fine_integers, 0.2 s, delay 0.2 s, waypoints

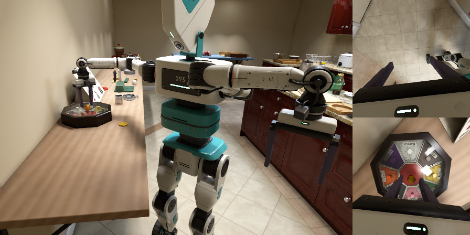R 116 -715 102, 0 0 -100, -99 13 0, 56. L 330 500 221, 0 0 -100, 0 -100 0, 128. Base. Camera 976 512 587, -78 -50 -37, -55 84 4
11642,-71520,10184,20658,-23648,6,5610,33011,50004,22064,-31411,-3,1,12800,0,0,0

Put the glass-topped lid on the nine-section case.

13508,-67938,17859,20644,-23654,10,5610,33016,50012,22071,-31414,-1,-2,12800,-27,-1,3
